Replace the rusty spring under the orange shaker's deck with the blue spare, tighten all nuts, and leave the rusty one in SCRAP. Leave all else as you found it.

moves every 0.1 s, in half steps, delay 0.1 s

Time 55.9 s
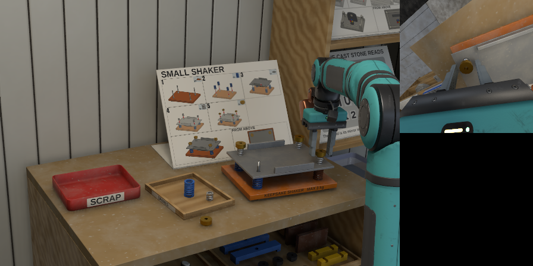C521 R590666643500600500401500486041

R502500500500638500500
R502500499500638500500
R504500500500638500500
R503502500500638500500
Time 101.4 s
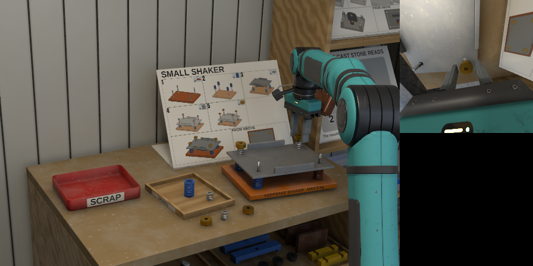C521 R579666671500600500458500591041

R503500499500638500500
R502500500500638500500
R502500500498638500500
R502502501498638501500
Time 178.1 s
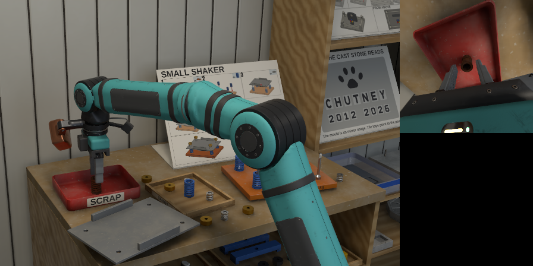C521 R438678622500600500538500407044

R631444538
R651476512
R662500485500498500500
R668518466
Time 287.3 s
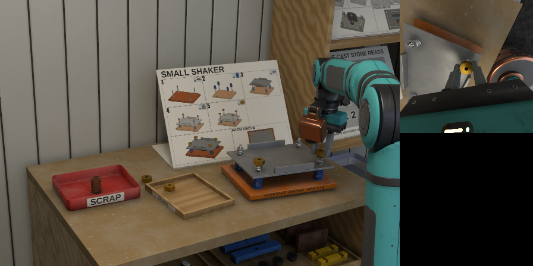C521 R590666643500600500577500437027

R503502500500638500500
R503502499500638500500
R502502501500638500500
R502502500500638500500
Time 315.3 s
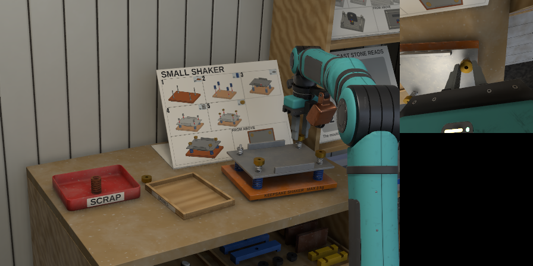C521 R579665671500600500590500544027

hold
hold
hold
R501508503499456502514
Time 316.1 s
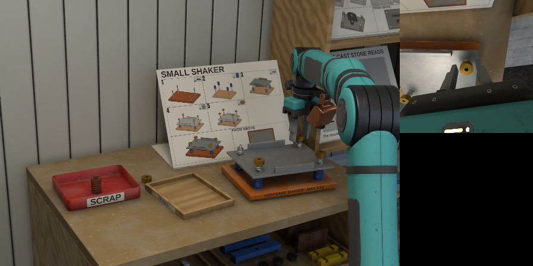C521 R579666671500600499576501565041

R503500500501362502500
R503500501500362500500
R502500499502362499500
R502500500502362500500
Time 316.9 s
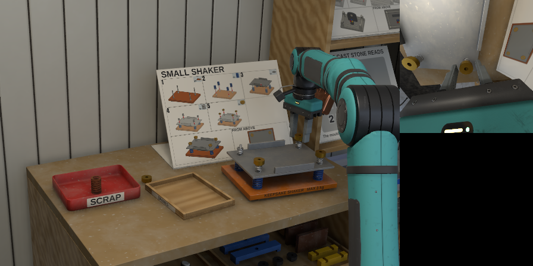C521 R579666671500600500431500572041

R503500501501362502500
R503500501501362502500
R504500499500362502500
R504502500500360500500
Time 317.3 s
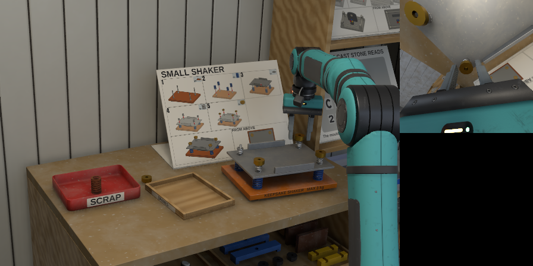C521 R579666671500600500400500499041

R502502498500360500500
R502502501500362500500
R502500501499362502500
R503500500500362500500
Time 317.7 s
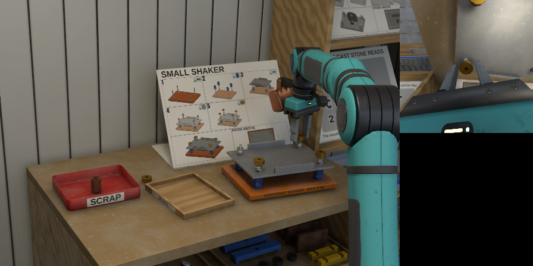C521 R579666671500600500432500426041

R504500500501362502500
R504500499501362502500
R504500499500362502500
R502500500500362500500
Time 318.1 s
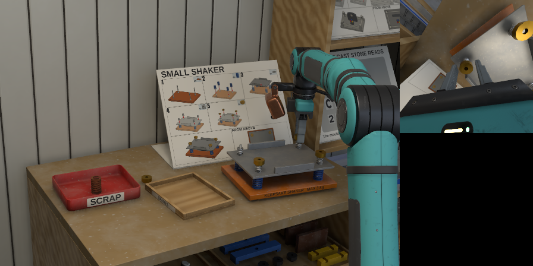C521 R579666671500600500507500400041

R502500501500362500500
R502500501500362500500
R503500500500362500500
R503502500500382500500
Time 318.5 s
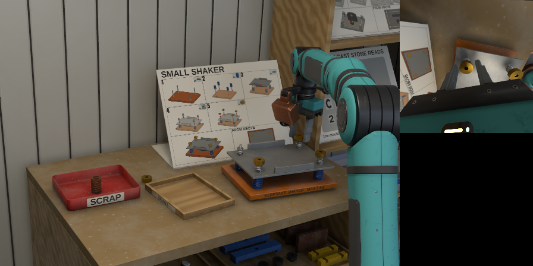C521 R579666671499600500577500436041

R503502501500424500500
R503502501500486500460
R504502501500556500500
R504500499500606500500
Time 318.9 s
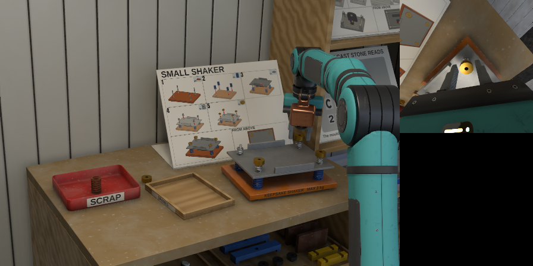C521 R579666671499600500599501483031

R502500499500632500500
R502500499500638500500
R502500499500638500500
R503500500499638499500
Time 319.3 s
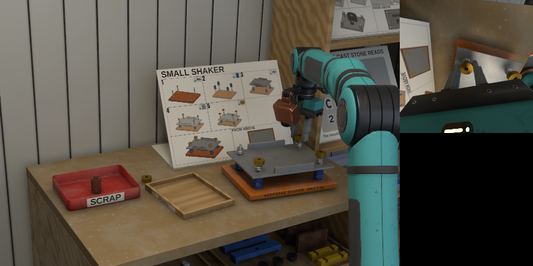C521 R579666671500600500567500426029

R503500499498638499500
R502500501498638499500
R502500500500638502500
R502500500500638502500
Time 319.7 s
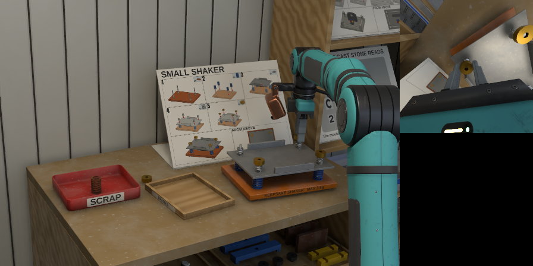C521 R579666671500600500492500400029

R502500501500638500500
R503500501500638500500
R503500500500638500500
R502500501500640500500
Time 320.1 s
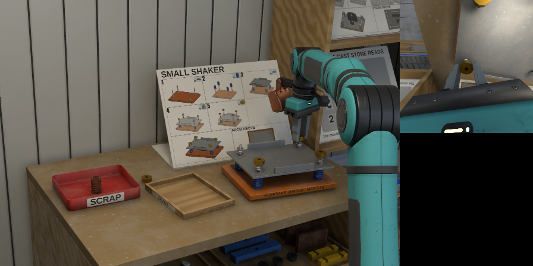C521 R579666671500600500422500437029

R502500501500640500500
R502500501500638500500
R502500502500638500500
R502500502500638500500
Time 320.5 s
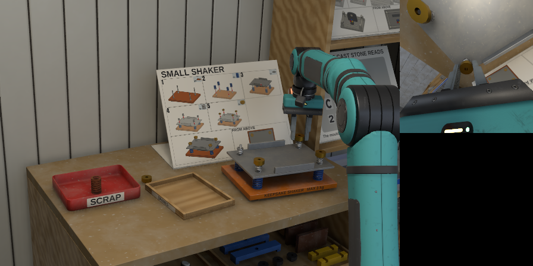C521 R579666671500600500401500514029

R503500501500638500500
R503500501500638500500
R504500502500638500500
R504500501500640500500
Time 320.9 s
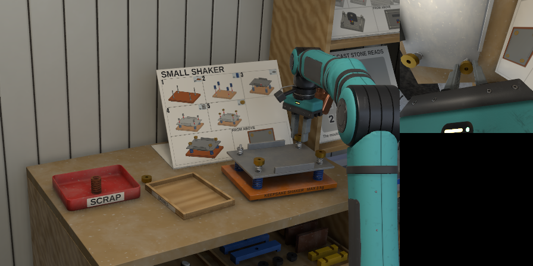C521 R579666671500600500442500582029

R504500502500638500500
R504500501500638500500
R504500500500638500500
R504500499500638500500
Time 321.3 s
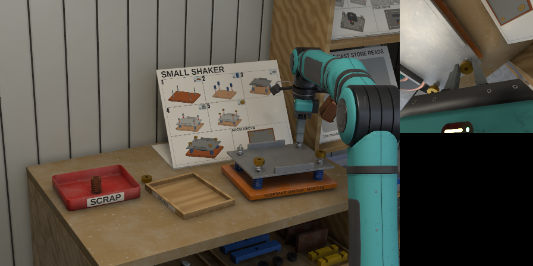C521 R579666671500600500520500598029

R504500500498638501500
R504500499498636501500
R503500500500602500500
R503500499500558500500
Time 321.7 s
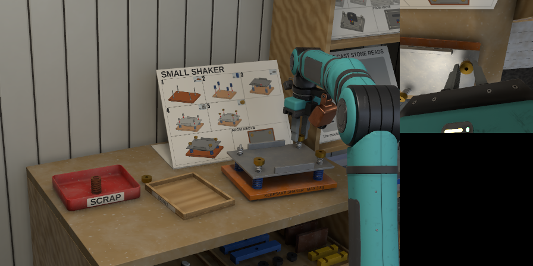C521 R579666671500600500585500553029

hold
hold
hold
R504500499500456500512
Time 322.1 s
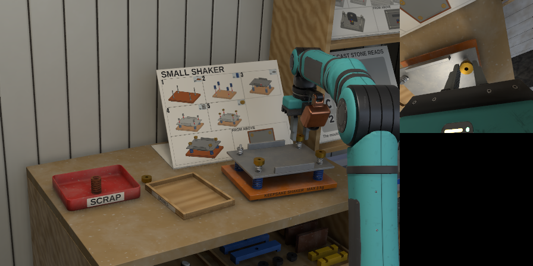C521 R579666671500600500595500530029

R504500499500410500500
R503500499500372500500
R502502501500362500500
R502502501500362500500
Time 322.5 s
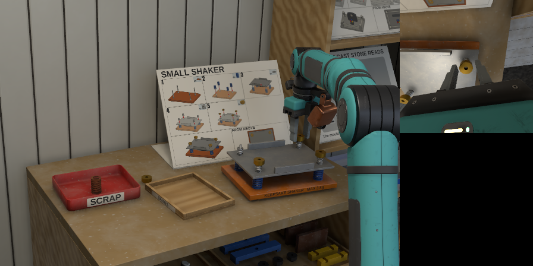C521 R579666671500600500576500565041

R503502500500362500500
R504500498500362500500
R504500499500362500500
R502500500500362500500
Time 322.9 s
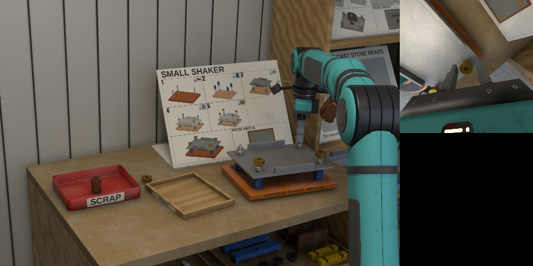C521 R579666671500600500505500600041

R502502500500362500500
R502502501502362501500
R503502499502362501500
R503500500501362501500
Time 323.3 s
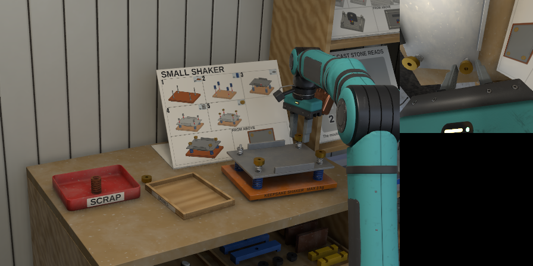C521 R579666671500600500431501572041

R503500501500362500500
R503500501500362500500
R504502499500362500500
R504502500500362502500
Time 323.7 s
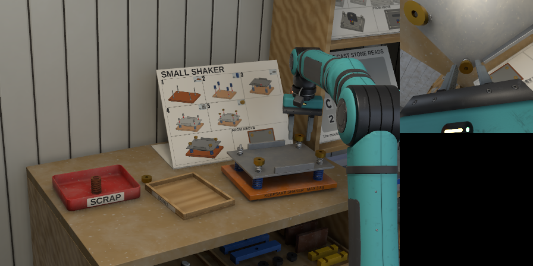C521 R579666671500600500400500499041

R504500499500362502500
R502500501499360502500
R503500500500360500500
R503502500500362500500
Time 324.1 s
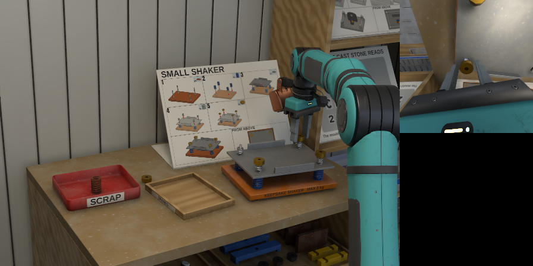C521 R579666671500600500432500427041

R504502500500362500500
R502500499500362500500
R502500500500362502500
R502500500500362502500
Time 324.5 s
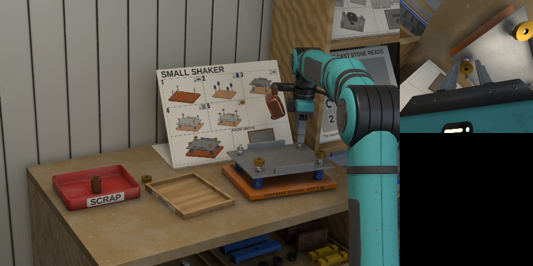C521 R579666671500600500507500400041

R504500501500362500500
R504502502500362500500
R503500500500362500500
R502500499500382500500
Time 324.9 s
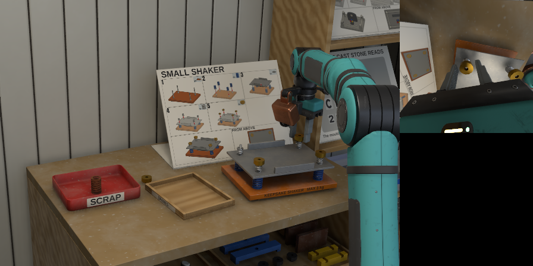C521 R579666671500600500577500437041

R502500499500424500500
R502502499500488500460
R504502501500556500500
R504502501500604500500
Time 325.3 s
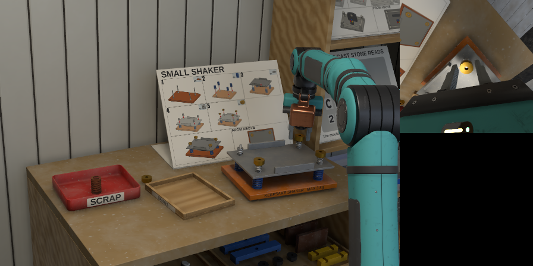C521 R579666671500600500599500483029

R502502501500630500500
R503502501498638501500
R503502500498640501500
R503502500500640500500
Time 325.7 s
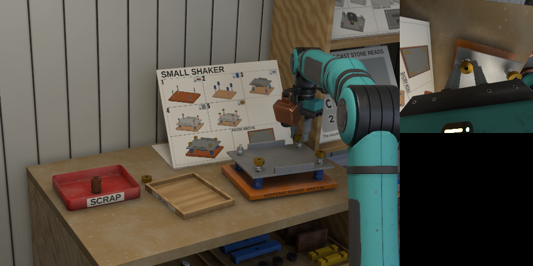C521 R579666671500600500567500426028

R504502500500638500500
R504502501498638499500
R504502500500638500500
R504502500500638500500
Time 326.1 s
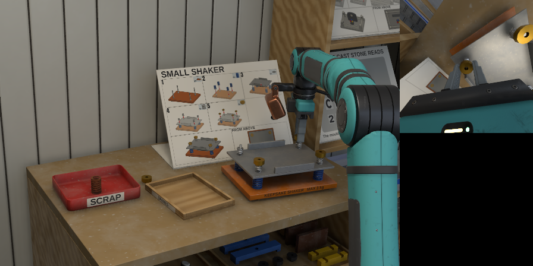C521 R579666671500600500492500400028

R502502499500638500500
R503502501500638500500
R503502500500638500500
R503502500500638500500
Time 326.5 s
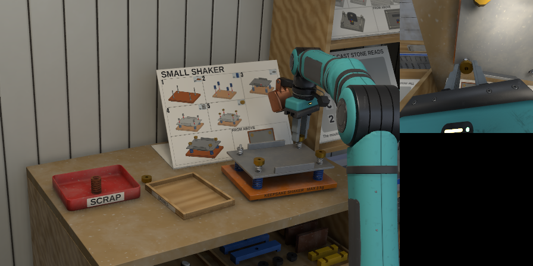C521 R579666671500600500422500438028

R503502499500640500500
R504502501500640500500
R504502500500638500500
R504502499500638500500
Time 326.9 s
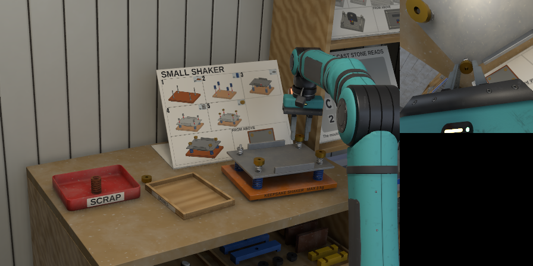C521 R579666671500600500401500515028

R502502499500638500500
R503502501500638500500
R503502500500638500500
R503502500500638500500
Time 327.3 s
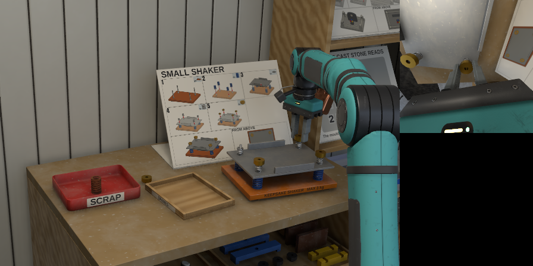C521 R579666671500600500442500582028

R502502501500638500500
R502502500500638500500
R502502500500638500500
R502502500500640500500
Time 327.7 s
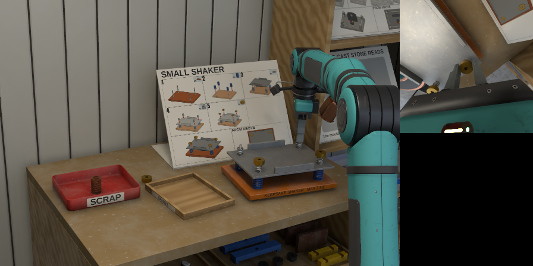C521 R579666671500600500520500598028

R503502501498640501500
R503502500498636501500
R503502500500602500500
hold
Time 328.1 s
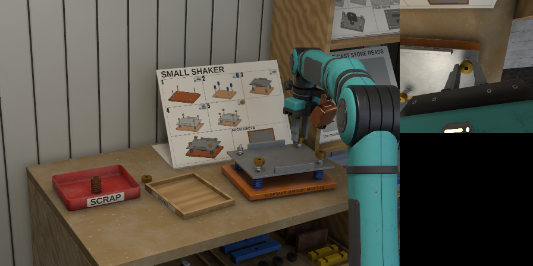C521 R579666671500600500585500553028

R502502501500520500500
hold
hold
R502502501499454502513
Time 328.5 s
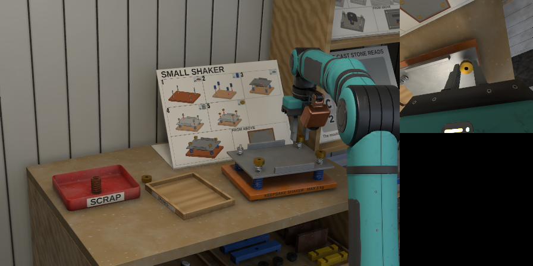C521 R579666671500600500596500530028

R502502501500408500500
R504502501500372500500
R504500500502364501500
R503500500502362501500
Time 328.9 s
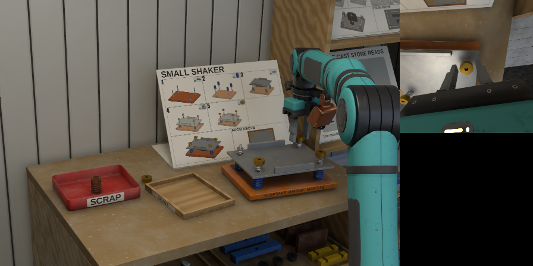C521 R579667671500600500576500565041

R503500500501362502500
R502500499500360500500
R504500499500362500500
R504502500500362500500
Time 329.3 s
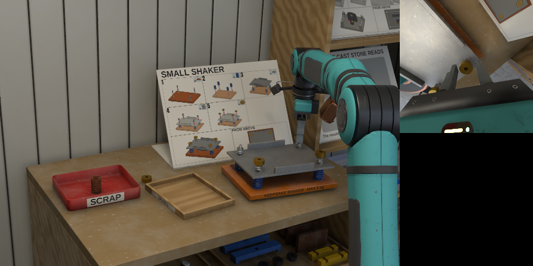C521 R579666671500600500505500600041

R504502501502362500500
R503502499502362501500
R503500499502362501500
R501500499500362500500
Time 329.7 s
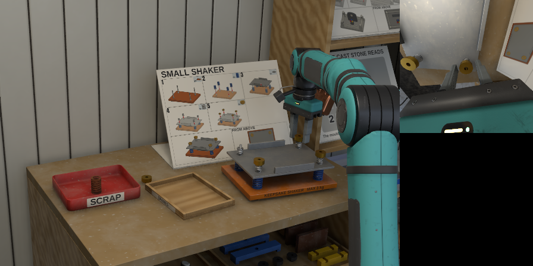C521 R579667671500600500431500572041

R503500501500362500500
R503500501500362500500
R504500499500362502500
R504500500500362502500
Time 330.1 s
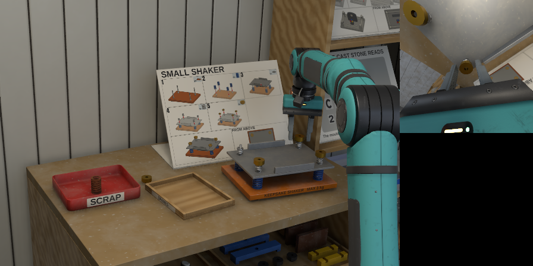C521 R579667671500600500400500499041

R502502498500362502500
R502502501500360500500
R503502500500360500500
R503500500500362500500
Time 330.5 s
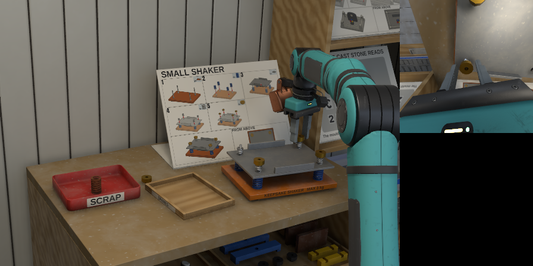C521 R579667671500600500432500427041

R503500501501362502500
R503500501501362502500
R502500500500362502500
R504500500500362500500
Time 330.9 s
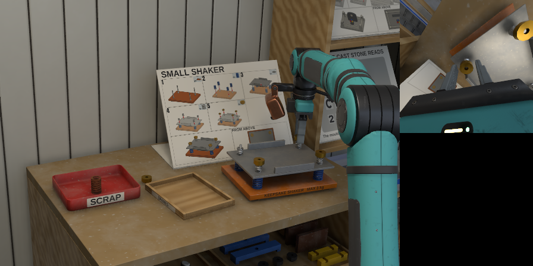C521 R579667671500600500507500400041

R502500499500362500500
R504502500500362500500
R503502500500362500500
R503502500500382500500
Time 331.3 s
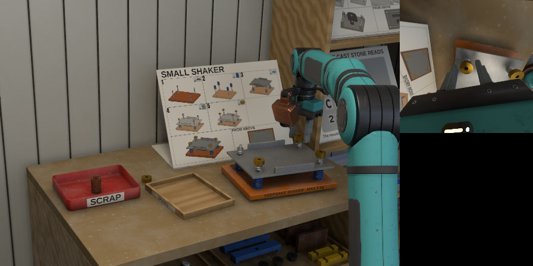C521 R579666671499600500577501437041

R503500501500424500500
R502500499500488500460
R502500500500556500500
R502502500500604500500
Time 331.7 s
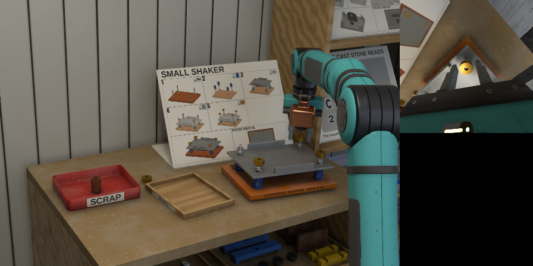C521 R579666671499600500599501483033

R502502499500630500500
R503502501498638501500
R503502500498640501500
R503502500499638499500
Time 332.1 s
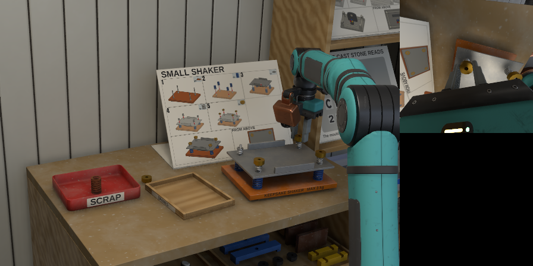C521 R579667671500600500567500426027

R503502499498638499500
R502502501498638499500
R502502500500638500500
R502502500500638500500
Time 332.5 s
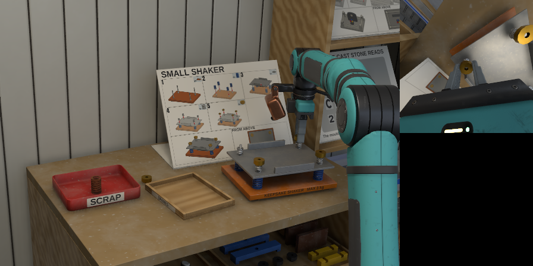C521 R579667671500600500492500400027

R502502499500638500500
R503502501500640500500
R503502500500638500500
R503502500500638500500
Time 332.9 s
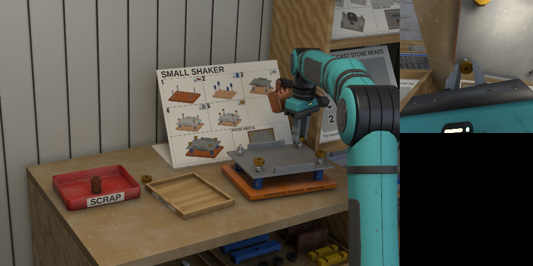C521 R579667671500600500422500438027

R502502501500638500500
R502502501500640500500
R502502500500638500500
R502502500500638500500
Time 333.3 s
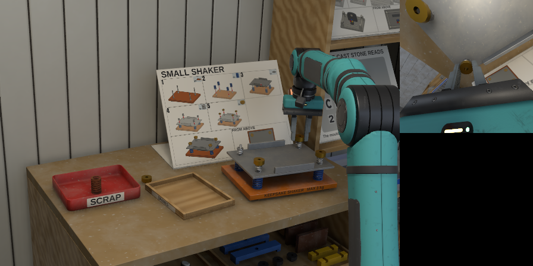C521 R579667671500600500401500514027

R503502501500638500500
R503502501500638500500
R503502500500638500500
R503502500500638500500
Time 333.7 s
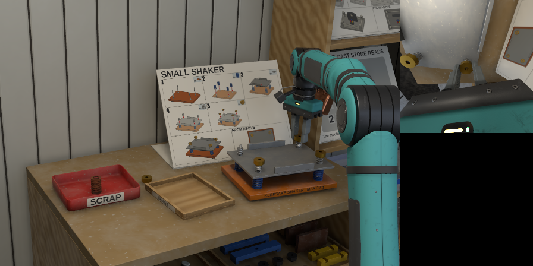C521 R579667671500600500442500582027

R502502501500640500500
R504502501500640500500
R504502500500638500500
R502502500500638500500
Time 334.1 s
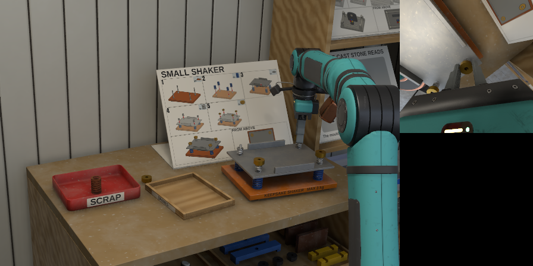C521 R579667671500600500520500598027

R503502501500638500500
R503502500500636500500
R503502500500602500500
R503502499500558500500
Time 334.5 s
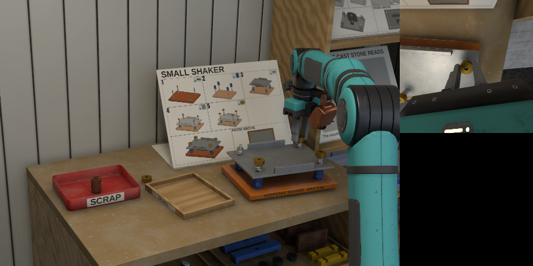C521 R579667671500600500585500553027

hold
hold
hold
R502502501500454500514
